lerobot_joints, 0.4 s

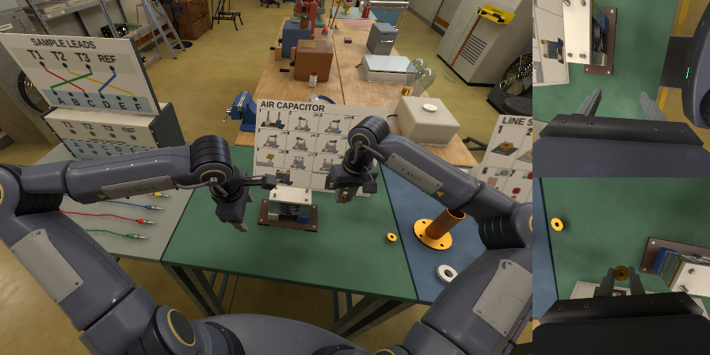R joints 32 59 83 91 110 -100 -140, 486 -156 108, 0 -1 -100, -25 97 0, 24. L joints 46 41 99 119 123 -80 -20, 364 109 151, 20 -16 -97, -98 -1 -20, 70. Torso joints 496. Base. Camera 52 11 629, 68 10 -73, 14 -99 0
{"right_j1.pos": 31.8, "right_j2.pos": 58.6, "right_j3.pos": 82.5, "right_j4.pos": 90.6, "right_j5.pos": 109.9, "right_j6.pos": -100.1, "right_j7.pos": -140.4, "right_grip.pos": 22, "left_j1.pos": 46.1, "left_j2.pos": 40.5, "left_j3.pos": 98.8, "left_j4.pos": 118.8, "left_j5.pos": 123.3, "left_j6.pos": -80.0, "left_j7.pos": -19.6, "left_grip.pos": 64, "t1.pos": 495.5, "forward.pos": 0.0, "left.pos": 0.0, "turn_left.pos": 0.0}

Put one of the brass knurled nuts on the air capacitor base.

{"right_j1.pos": 13.7, "right_j2.pos": 56.9, "right_j3.pos": 75.6, "right_j4.pos": 81.1, "right_j5.pos": 115.4, "right_j6.pos": -100.7, "right_j7.pos": -134.2, "right_grip.pos": 12, "left_j1.pos": 66.7, "left_j2.pos": 39.4, "left_j3.pos": 124.0, "left_j4.pos": 132.8, "left_j5.pos": 125.5, "left_j6.pos": -86.5, "left_j7.pos": -15.6, "left_grip.pos": 64, "t1.pos": 495.6, "forward.pos": 0.0, "left.pos": 0.0, "turn_left.pos": 0.0}
